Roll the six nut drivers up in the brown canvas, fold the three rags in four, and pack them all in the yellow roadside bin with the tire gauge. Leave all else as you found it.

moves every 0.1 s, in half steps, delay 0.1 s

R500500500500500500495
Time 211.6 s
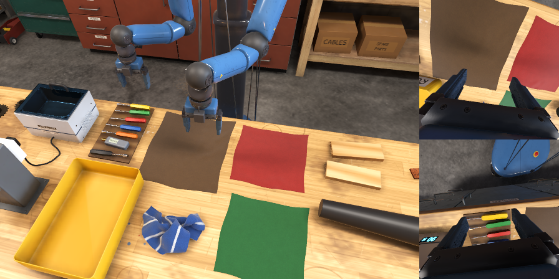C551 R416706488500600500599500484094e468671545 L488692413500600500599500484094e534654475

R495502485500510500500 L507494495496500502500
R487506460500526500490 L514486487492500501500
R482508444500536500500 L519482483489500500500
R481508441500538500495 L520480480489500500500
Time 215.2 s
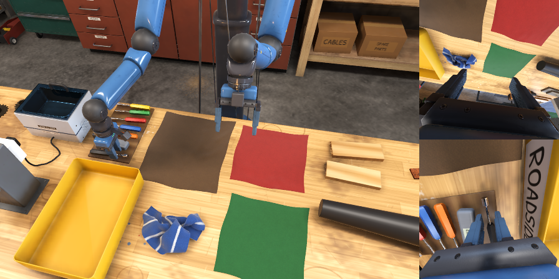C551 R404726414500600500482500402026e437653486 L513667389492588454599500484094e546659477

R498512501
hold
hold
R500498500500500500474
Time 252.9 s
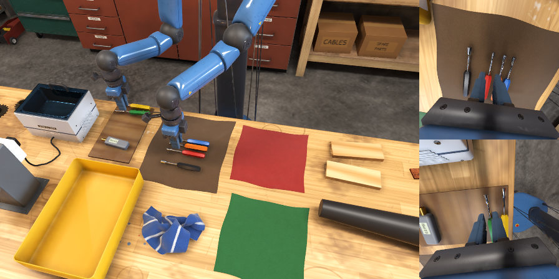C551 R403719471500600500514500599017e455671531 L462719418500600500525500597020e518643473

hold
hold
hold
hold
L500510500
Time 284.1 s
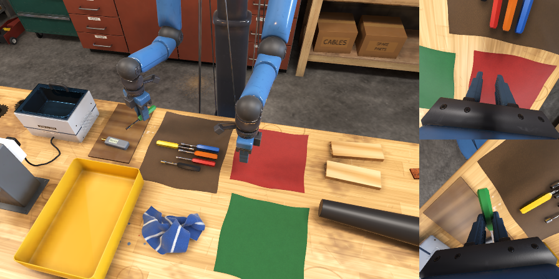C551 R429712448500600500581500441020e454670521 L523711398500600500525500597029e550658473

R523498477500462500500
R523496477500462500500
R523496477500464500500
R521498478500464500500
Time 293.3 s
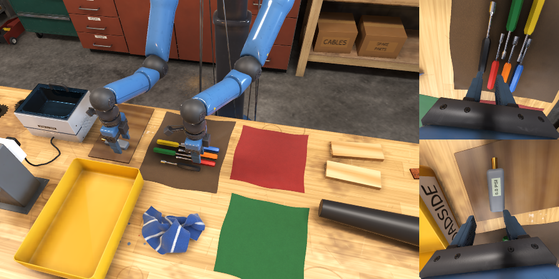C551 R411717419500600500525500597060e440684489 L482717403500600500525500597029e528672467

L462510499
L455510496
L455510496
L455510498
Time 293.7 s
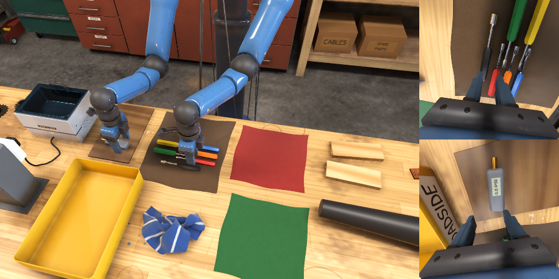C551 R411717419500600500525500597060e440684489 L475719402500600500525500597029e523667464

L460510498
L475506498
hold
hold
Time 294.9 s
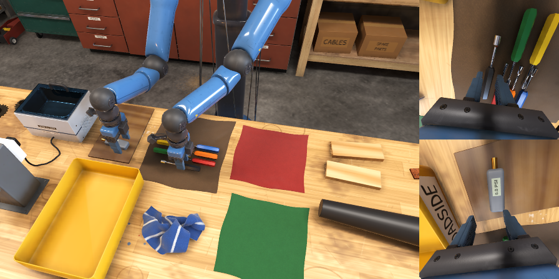C551 R411718419500600500525500597060e440684489 L468726402500600500525500597029e519662463

L500514500
hold
hold
L501498502500500500470
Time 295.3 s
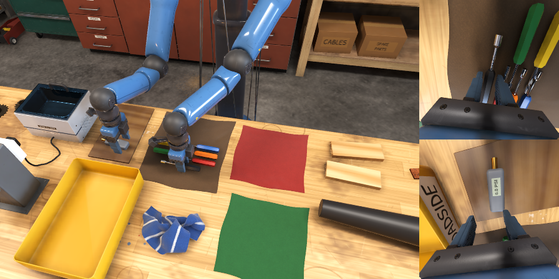C551 R411718419500600500525500597060e440684489 L468729402500600500525500597029e519662463

hold
hold
L500500500
hold
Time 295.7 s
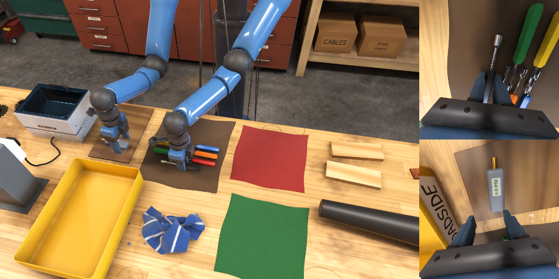C551 R411718419500600500525500597060e440684489 L468729402500600500525500597020e519662463

hold
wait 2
L499468503
L497442503500502500500
L495456504500516500500
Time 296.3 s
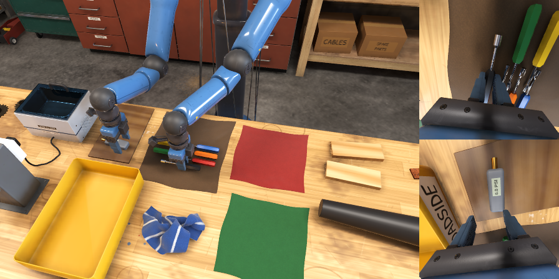C551 R411718419500600500525500597060e440684489 L467724402500600500525500597019e519663463

L495482504500530500500
L495496504500536500500
L495498502500536500500
L495498502500536500500
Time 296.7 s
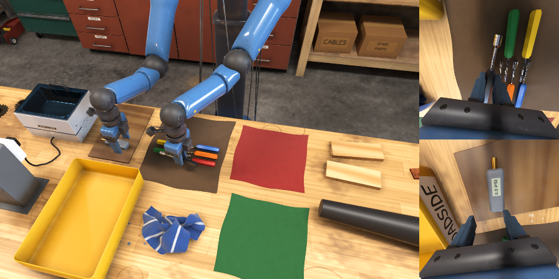C551 R411718419500600500525500597060e440684489 L467721403500600500546500589019e519663463

L495498502500538500500
L495498504500538500500
L493498505500536500500
L493498505500536500500
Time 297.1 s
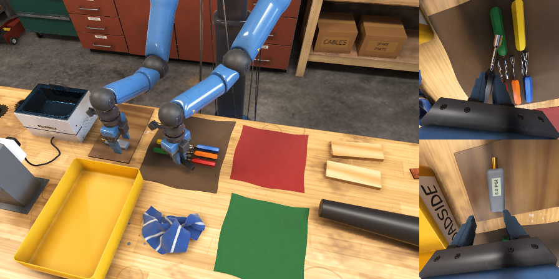C551 R411718419500600500525500597060e440684489 L465720403500600500569500572019e518662464

L495496504500536500500
L495496504500536500500
L495498504500538500500
L495498502500538500500
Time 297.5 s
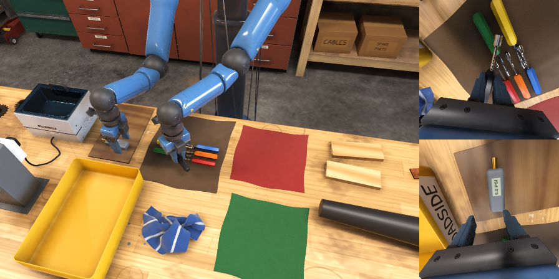C551 R411718419500600500525500597060e440684489 L464720404500600500586500550019e517662464

L495498502500536500500
L495498504500536500500
L495498504500536500500
L496496502500536500500
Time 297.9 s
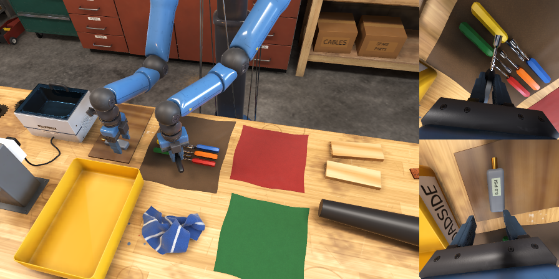C551 R411718419500600500525500597060e440684489 L463720405500600500597500524019e516661464

L495496502498536501500
L495498504500538500500
L495498504500538500500
L495496502500536500500
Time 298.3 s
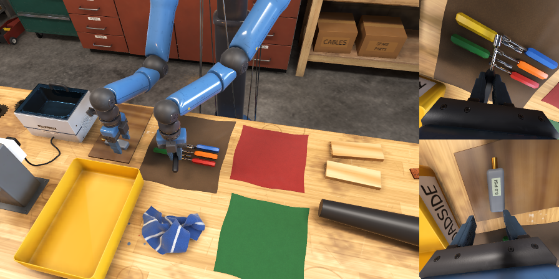C551 R411718419500600500525500597060e440684489 L462719406500600500600500495019e516661464

L495498504500536500500
L493498503500536500500
L493500503500538500500
L493500503500538500500
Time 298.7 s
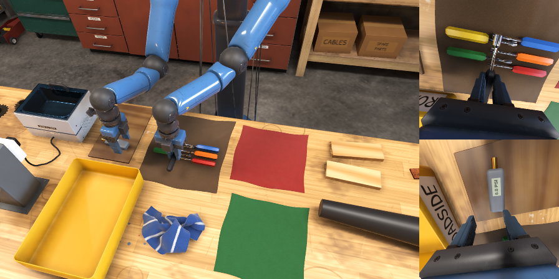C551 R411718419500600500525500597060e440684489 L460719406500600500595500468019e515660464

L495502502500536500500
L495500502500536500500
L495500502500534500500
L496500502500522500500
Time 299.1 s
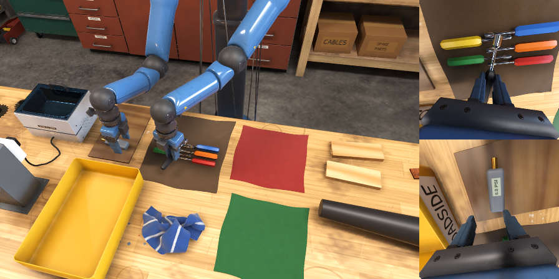C551 R411718419500600500525500597060e440684489 L459719407500600500582500443019e514659464

hold
hold
L496498502500514500500
L495500502500532500500
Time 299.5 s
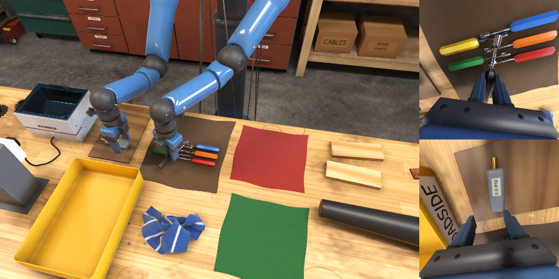C551 R411718419500600500525500597060e440684489 L459720407500600500577500436019e514659464

L492500501500538500500
L492500501500536500500
L493500503500536500500
L493500503498538501500
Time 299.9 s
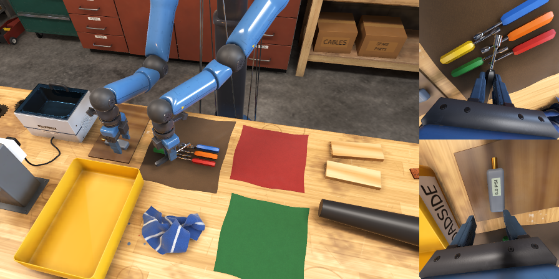C551 R411718419500600500525500597060e440684489 L457720407500600501557500418019e512657464

L493500503498538501500
L495502502500536500500
L495500502500536500500
L493500503500538500500
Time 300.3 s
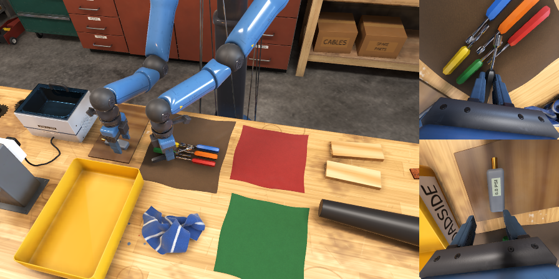C551 R411718419500600500525500597060e440684489 L456720408500600500531500405019e512657464

L492500501500538500500
L492500501500536500500
L493500503500536500500
L493500503500538500500
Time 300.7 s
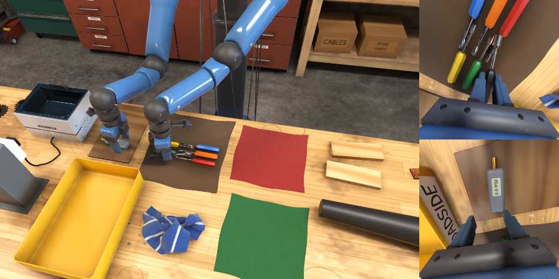C551 R411718419500600500525500597060e440684489 L454721408500600500503500400019e510655464

L495500502500538500500
L495500502500534500500
L496508502500520500500
L498518501
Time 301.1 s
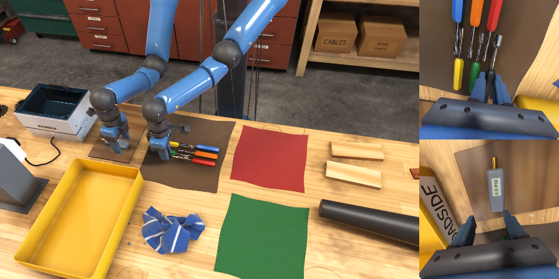C551 R411718419500600500525500597060e440684489 L452721409500600500476500403019e509653464

L500522500
L500522500
L500522500
L500520500e497498497
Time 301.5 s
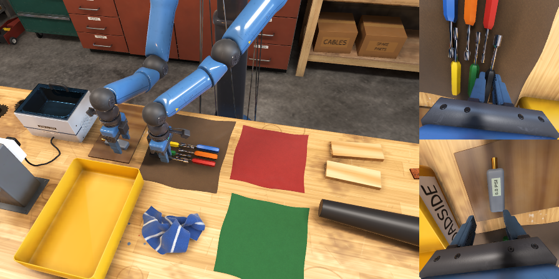C551 R411718419500600500525500597060e440684489 L452726409500600500476500403019e508651463

L501512502e501508502
L502504505e504514505
L501500508
L501500508
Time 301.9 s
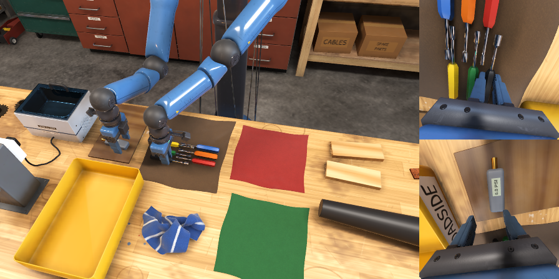C551 R411718419500600500525500597060e440684489 L452729409500600500476500403019e509653464

L501500506
L502500505
L502500504
L501500502
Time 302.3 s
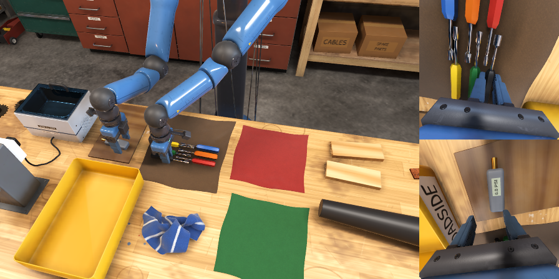C551 R411718419500600500525500597060e440684489 L453729410500600500476500403019e509655465

hold
hold
hold
L500500500500502500510
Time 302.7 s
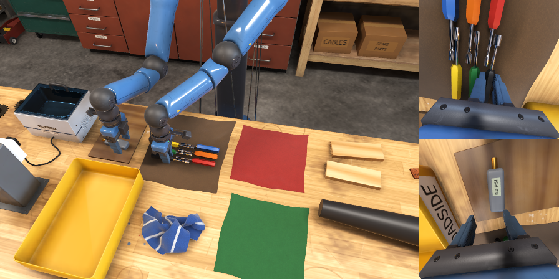C551 R411718419500600500525500597060e440684489 L453729410500600500476500403019e509656465

L500500500500502500504
L500498500500500500500
hold
hold
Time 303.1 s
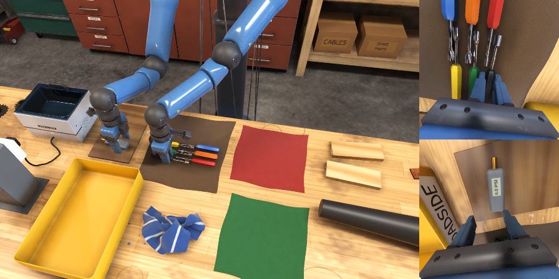C551 R411718419500600500525500597060e440684489 L453729410500600500475500403029e509655465

hold
hold
hold
R500500500 L501482502
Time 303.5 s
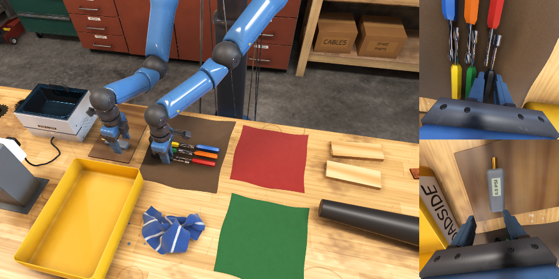C551 R411718419500600500525500597060e440684489 L453729410500600500475500403023e509655465

L501466502
R500500500 L501460502
R505502502500500500507 L504464500500500500514
R531504502 L527478501
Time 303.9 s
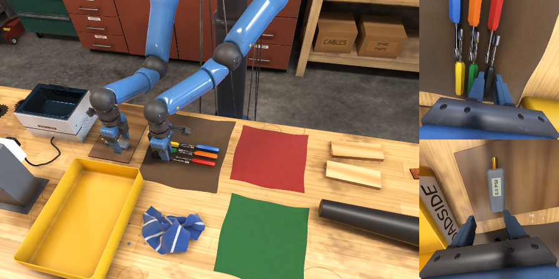C551 R411718419500600500525500597060e440684489 L453722410500600500475500403023e511658466

R555506500498500501514 L553494505500500500528
R541504499 L564502507
L562500506
L537500504
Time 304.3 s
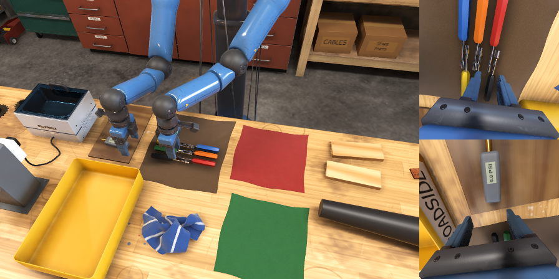C551 R419719419499600499525501597074e444686491 L464720411500600500475500403050e520669470

R498500501
L498500501
L498500501
hold
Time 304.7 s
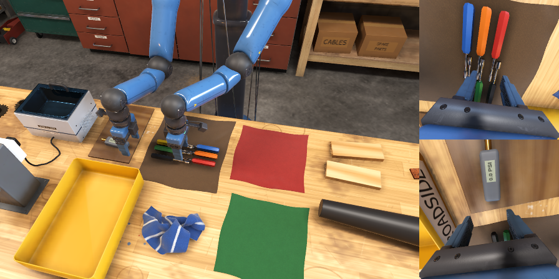C551 R419719419499600499525501597074e444686491 L466720411500600500475500403051e521670470

hold
hold
R500500500
hold
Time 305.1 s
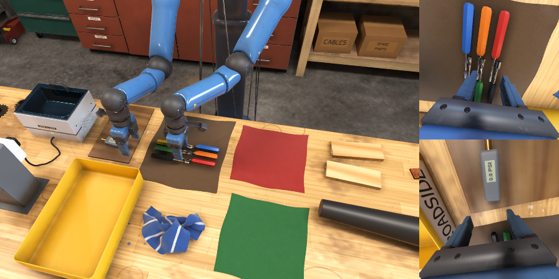C551 R419719419499600499525501597074e444686491 L467720412500600500475500403051e521670470

hold
hold
R535506504500500500510 L521500502500500500511
R567514508500500500520 L541502504500500500521
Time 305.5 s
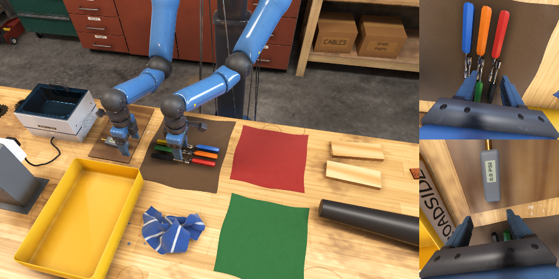C551 R420719419499600499525501597074e445687492 L467720412500600500475500403051e522671470

R581518510 L552504503
R580514508 L552502503500500500529
R576510504 L548504505
R569504498 L545504504500500500511
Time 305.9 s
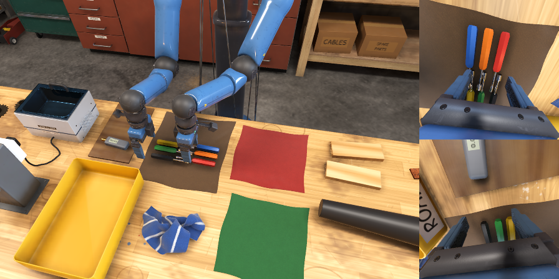C551 R437723420499600499525501597094e452690495 L478721412500600500475500403083e528678473

R566502495 L545504504
R562500497 L543502503
R539500498 L528502503
L509500500
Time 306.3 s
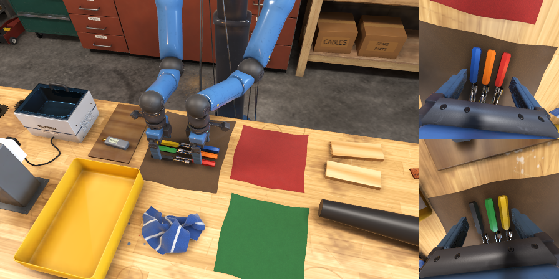C551 R451723419499600499525501597094e457690495 L487722413500600500475500403093e534682475

R500500500
hold
hold
hold
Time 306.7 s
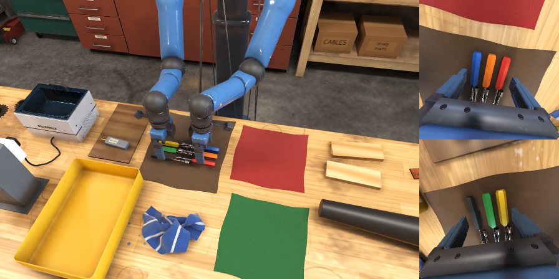C551 R451723419499600499525501597094e457690495 L487722413500600500475500403093e534682475

R502506499 L503508501
R500512500 L503516501
R501516502 L500520500
R500516500 L498520501
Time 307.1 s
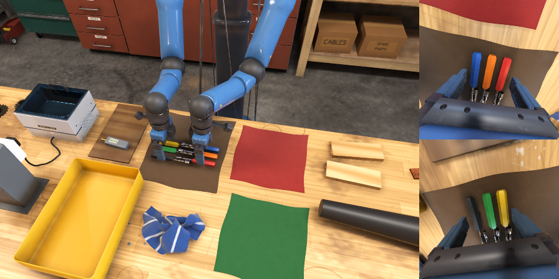C551 R451725419499600500525501597094e457690496 L488724413500600500475500403093e534682476

R500516500 L500520500
R500514500 L500518500
R501510502 L500512500
hold
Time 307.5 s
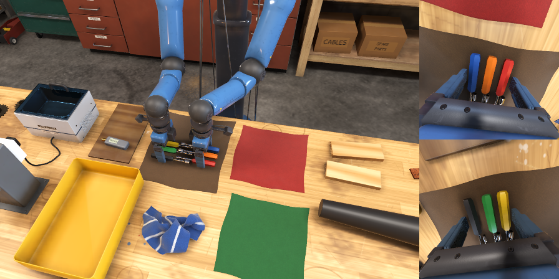C551 R451728419499600500525501597094e457690497 L487728413500600500475500403093e534682476

hold
R500498500500500500496 L501498502500500500496
hold
hold
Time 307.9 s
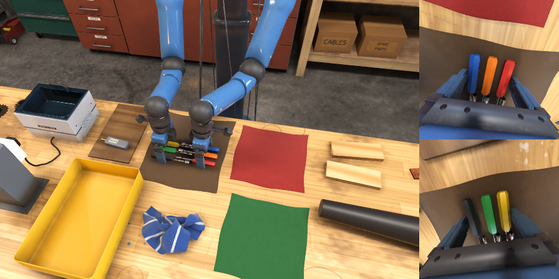C551 R451729419499600500525501597092e457690497 L487729413500600500475500403093e534682476

hold
R500498500500500500496 L500500500500500500496
hold
hold
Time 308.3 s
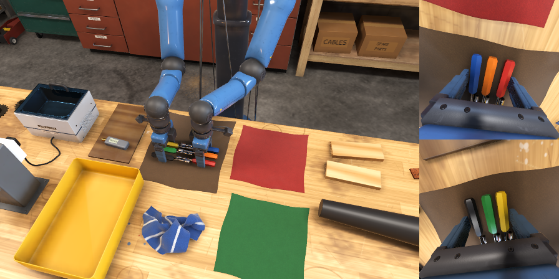C551 R451728419499600500525500597086e457690497 L487729413500600500475500403085e534682476

R500500500500500500496 L500498500500500500496
hold
R500500500500500500496 L500498500500500500496
hold
